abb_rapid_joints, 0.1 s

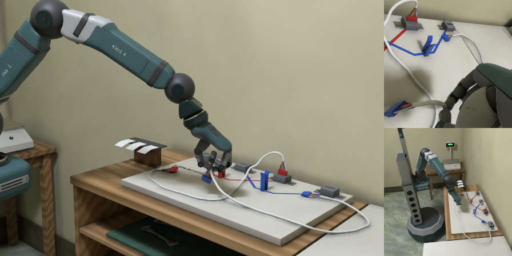R joints 66 31 92 29 8, 326 -548 93, 2 16 -99, 29 -94 -15, 0, tips 18 36 107, 19 52 108, 7 45 63. Torso joints 478. Base. Camera -754 -1106 505, 84 48 -24, 50 -86 2
MoveAbsJ [65.9,30.8,91.9,28.6,8.4], vmax, fine, tool0;
g_MoveTo 0.0;
Set_thumb [18.4,36.0,106.5];
Set_index [19.0,51.8,108.2];
Set_middle [6.8,45.4,62.8];
Set_torso [478.3];
Set_base [0.0,0.0,0.0];

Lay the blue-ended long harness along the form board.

MoveAbsJ [66.1,31.9,88.6,38.0,24.9], vmax, fine, tool0;
Set_thumb [18.4,43.9,102.6];
Set_index [21.0,43.3,103.3];
Set_middle [6.9,45.4,62.7];
